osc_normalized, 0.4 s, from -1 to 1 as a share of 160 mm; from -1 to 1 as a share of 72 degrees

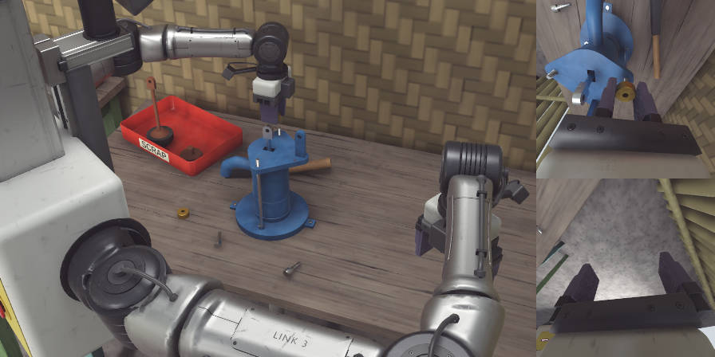R 462 -401 357, 0 0 -100, 0 -100 0, 94. L 615 226 252, -1 0 -100, 89 45 -1, 29. Base. Camera -169 -810 1083, 47 63 -62, 79 -62 -4

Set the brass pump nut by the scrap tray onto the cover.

[0.000, 0.000, 0.000, 0.000, 0.000, 0.000, -1.00, 0.041, -0.045, -0.069, 0.001, 0.003, 0.050, 0.60, 0.000, 0.000, 0.000]
